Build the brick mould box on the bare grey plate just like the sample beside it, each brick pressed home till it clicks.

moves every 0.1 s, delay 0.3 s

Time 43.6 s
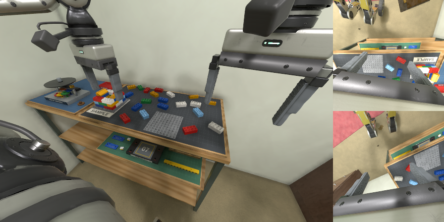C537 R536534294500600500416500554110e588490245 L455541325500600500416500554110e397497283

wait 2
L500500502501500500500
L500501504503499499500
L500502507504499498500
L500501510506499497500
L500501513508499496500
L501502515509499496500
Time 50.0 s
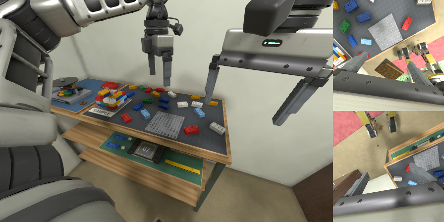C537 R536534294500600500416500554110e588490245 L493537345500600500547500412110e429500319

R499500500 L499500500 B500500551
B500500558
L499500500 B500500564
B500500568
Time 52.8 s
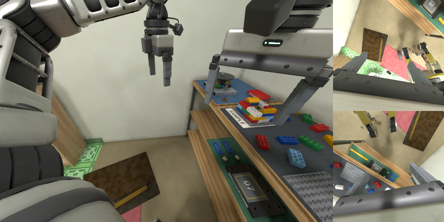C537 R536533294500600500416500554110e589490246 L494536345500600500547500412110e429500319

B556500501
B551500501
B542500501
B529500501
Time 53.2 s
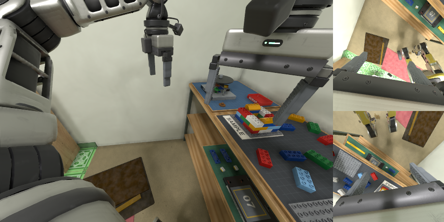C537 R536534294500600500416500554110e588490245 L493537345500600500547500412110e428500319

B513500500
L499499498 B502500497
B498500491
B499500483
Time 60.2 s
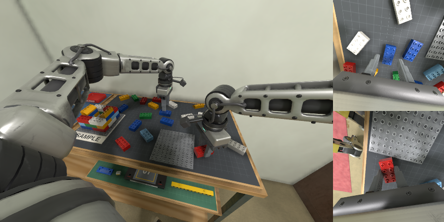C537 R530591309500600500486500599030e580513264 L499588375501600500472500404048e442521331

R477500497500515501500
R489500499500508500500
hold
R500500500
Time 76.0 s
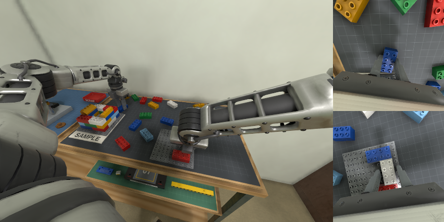C537 R521595318509592539598499478043e569507266 L433597386500600500590500456030e411529318

R507470494499500500505 L504466495500503500500
R522471482497500501500 L513457484500508500500
R539479470495500502500 L522459473500514500500
R546484463494500502500e545484465 L532476463500519500500
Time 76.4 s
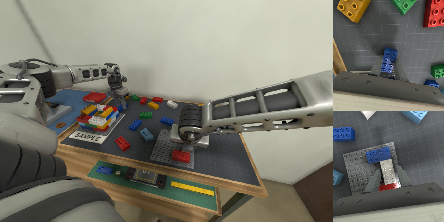C537 R521590317509592538598499478043e572503263 L434592385500600500590500456030e410527317

R547486462494500501500e543486461 L538495455499522500500
R547487462493500501500e542492457 L540506452499524500500
R547487462493500501500e540496453 L541509451499525500500
R547487462493500501500e538499449 L541509451499525499500
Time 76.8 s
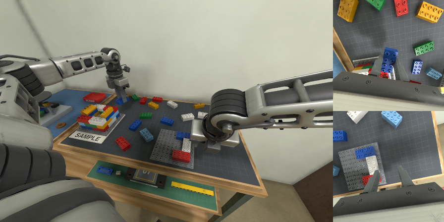C537 R538581305507595532598500478048e591497249 L445578373500600501577501436030e404527312

R548487462493500501500e534503446 L541509451499525499500
R548487462493500501500e530507443 L541510451499525500500
R548487462494500501500e525511442 L541510451499524500500e514489512
R548486462494500501500e520514443 L541509451499524499500e520486515
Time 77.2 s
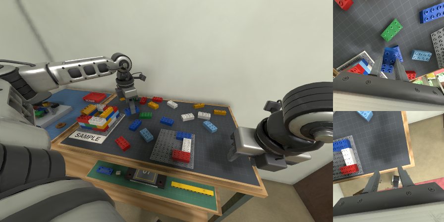C537 R559574288505597523598500478048e608496227 L463581351500600501548501412030e403528311

R548486462493500501500e515517445 L541509451499524499500e527485519
R548487462493500501500e510521448 L541510452499525500500
R548487462493500501500e506523451 L539509453499524500500
R548486462493500501500e502522457 L532507461499519499500
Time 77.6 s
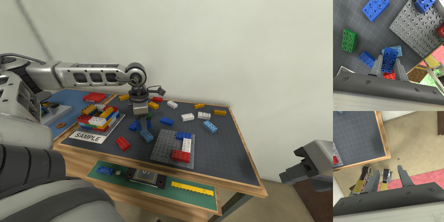C537 R580568272503599514598500478048e617503201 L481585331500600501513501401030e412523318

R546486463493500501500 L523506472499513499500
R537489471494500501500 L513503486499507500500
R526493480496501500500
R514496489 L501501500
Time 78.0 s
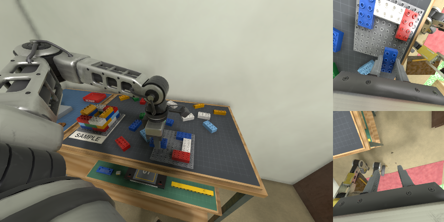C537 R600562256500600505598501479048e619513182 L496588313500600501481501402030e428518326

hold
R501500500499500500500 L500500500
hold
hold
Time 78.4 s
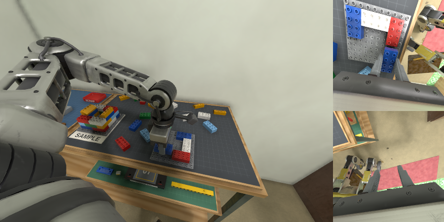C537 R610559248500600501598500478048e619517177 L498589310500600500477500403030e430517327

hold
hold
hold
L500500499
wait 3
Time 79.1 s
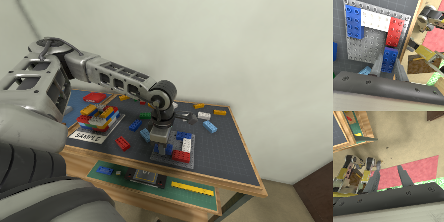C537 R610559248500600500598500478048e619516177 L498589310500600500478500403030e430517326

L500506501500500499500
L501512501
L501512500
L502509500
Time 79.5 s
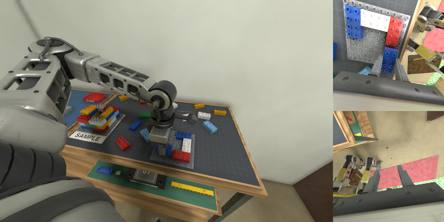C537 R610559248500600500598500478048e619516178 L498590310500600500478500403030e430518327

L502508500
L501508500
L499510500
L499512500
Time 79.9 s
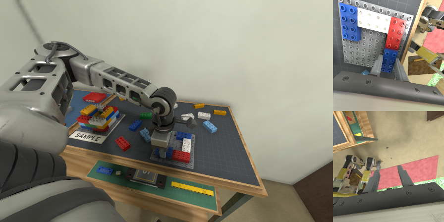C537 R610559248500600500598500478048e619516177 L499594310501600500478500403030e431520328

L499513500
hold
hold
L499505500
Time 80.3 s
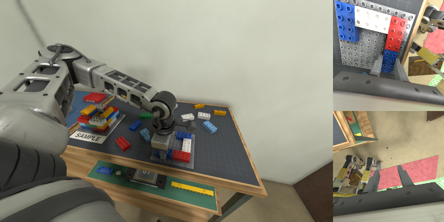C537 R610560248500600500598500478048e619516178 L499596311501600501478501403030e431521328

L499501500500500500513
L499500500
hold
hold
L500496500
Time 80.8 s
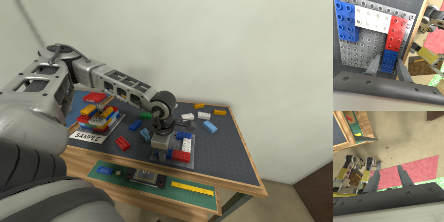C537 R610559248500600500598500478048e619516177 L498596310501600501478501402043e431521328

L500482501
L498469506500497500497e490486493
L491474526499487499500e477493489
L484488547499477497500e469507487
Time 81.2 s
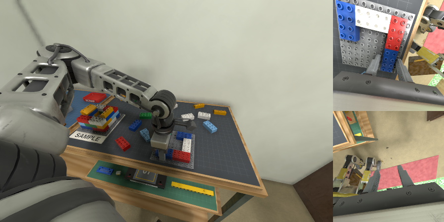C537 R610559248500600500598500478048e619516177 L498593310501600501478501403043e430520327

L480498557500472497500e470512488
L479501559500471497500e476510489
L479502559501471497500
L479502560502471497500
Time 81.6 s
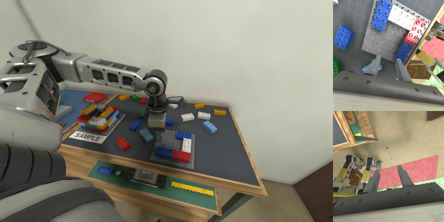C537 R610559248500600500598500478048e619516177 L492586328504600500507500400040e419520322

L478502560502471497500
L479501561502471497500
L479502561503471497500
L479502561503471498500e511499507
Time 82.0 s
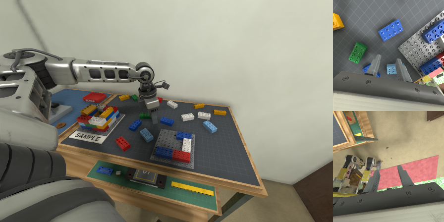C537 R610559248500600500598500478048e619516177 L482586354508600504549500413040e414524319

L479501561504471498500e516496509
L479501561504471498500
L479501561504471499500
L480502558504472499500
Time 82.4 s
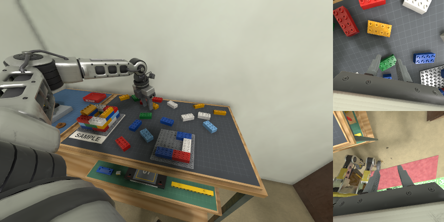C537 R610559248500600500598500478048e619516177 L472587380509599511582499443040e418523322

L484502547504478499500
L489501533503484500500
L495500518502491501500
hold
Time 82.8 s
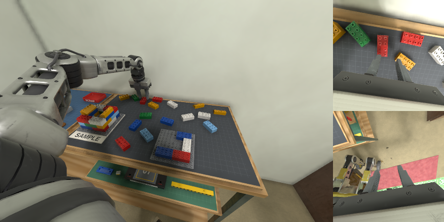C537 R610559248500600500598500478048e619516177 L463587404505598519598499479040e431525328

hold
hold
L500509500500499500508
L500518500500498500500
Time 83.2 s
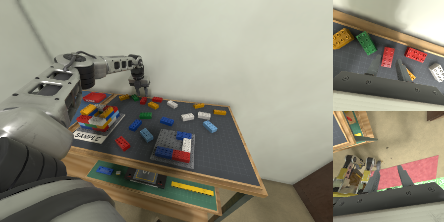C537 R610559248500600500598500478048e619516178 L461587408502598520599500487040e435526330

L500520500
L500517500
L500511500
L500507500500500500460
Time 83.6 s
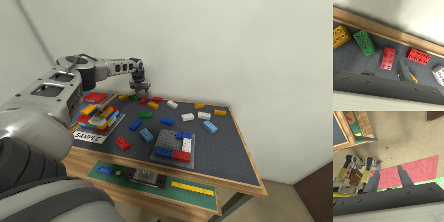C537 R610559248500600500598500478048e619516177 L461593408502598520599500489048e435528330

L500503500500500499460
L500501500500500500469
hold
L501499499
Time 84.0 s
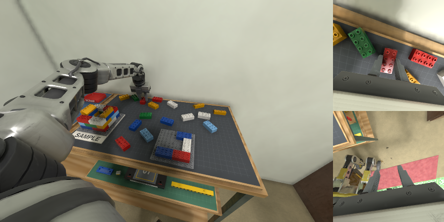C537 R610559248500600500598500478048e619516178 L461597409503598521599500489030e436530330

L503488495500503499500
L506477489500508499500
L515479474500517500500
L524489459500526501500e470487486
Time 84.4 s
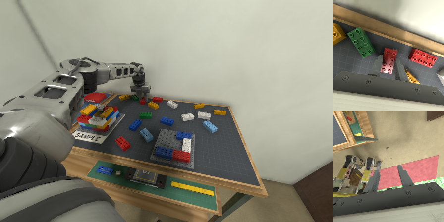C537 R610559248500600500598500478048e619516177 L462595407503598520599500487030e434529330

L528496451500532500500
L529499449499533500500
L529500449499533500500
L529500448499534500500
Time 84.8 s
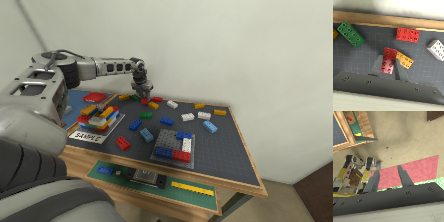C537 R610559248500600500598500478048e619516178 L471589392509598519588501453030e423524325

L529500448499534499500
L529500448500534499500e496497497
L528500448500534500500e501497500
L528500448499533500500e506497503
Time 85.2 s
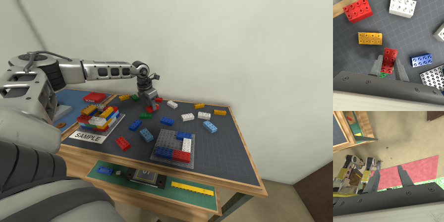C537 R610559248500600500598500478048e619516178 L484588370517598512555500416030e416525321

L528501449499533500500
L527500451500532500500
L521500460499525500500
L514500472499518500500
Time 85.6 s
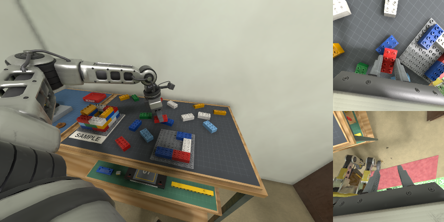C537 R610559248500600500598500478048e619516177 L497589347521598502507501400030e418523322

L507500485499510500500
hold
L500500500
hold
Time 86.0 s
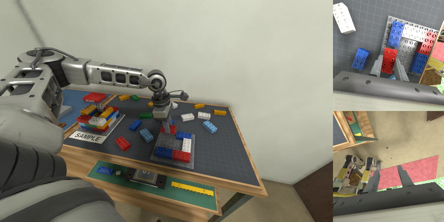C537 R610559248500600500598500478048e619516178 L503589334520598495478500403030e422522324

hold
L501505500
L501511500500499500500
L501511500
L502509500
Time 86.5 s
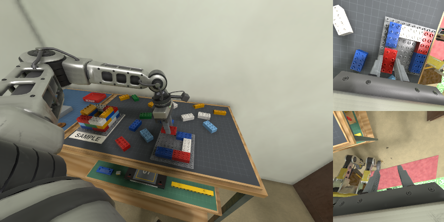C537 R610559248500600500598500478048e619516178 L504589334520598495478500403030e423523325

L502507500
L501508500
L499511499
L499515499
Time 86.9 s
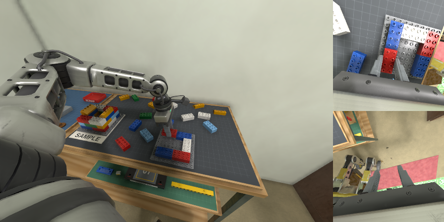C537 R610559248500600500598500478048e619516177 L504594334520598495478500402030e424524325

L499517499500500500500
hold
hold
hold
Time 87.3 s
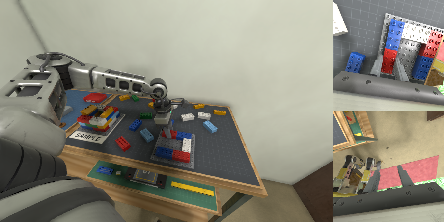C537 R610560248500600500598500478048e619516178 L505595334521598496478501402030e424525326

L499507500
L499501500499500501513
L500500500
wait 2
R499501502500499500500 L500497500500499500500
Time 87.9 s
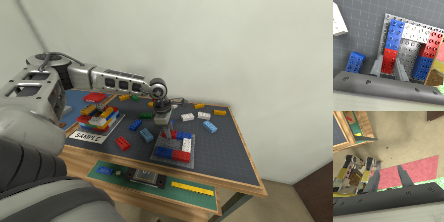C537 R610559248500600500598500478048e619516177 L504595334521598495478500402043e424525325

R493504514501497500500 L500484502500497500500e499491498
R486508528502495500500 L501472506500493500505
R479511540502493499500 L503479517500481500500
R475513547503491499500e499476546 L504492528500468500500
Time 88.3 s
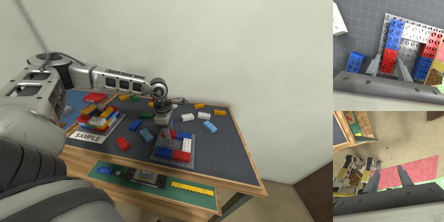C537 R609560249500600500598500479048e619515180 L504594334520598495479499402043e423523325

R473514551503490500500 L505499534500462500500
R472514551504490500500 L505501534500462500500
R472514551504490500500 L505501533500462500500
R473514551504490500500 L504501532501462500500e517494505
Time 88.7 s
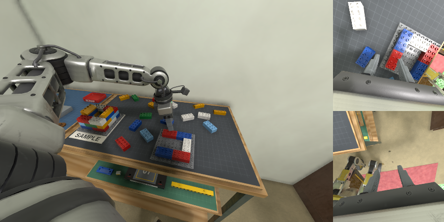C537 R600565267501600503600500491048e619506199 L506587343521598503514499401048e426521325

R473514551504490500500 L504500532501462500500e519492505
R473514551504491500500 L504500533500462500500
R472514551504491501500 L503501532500461500500
R472514551504490501500e478510547 L503501532500461500500
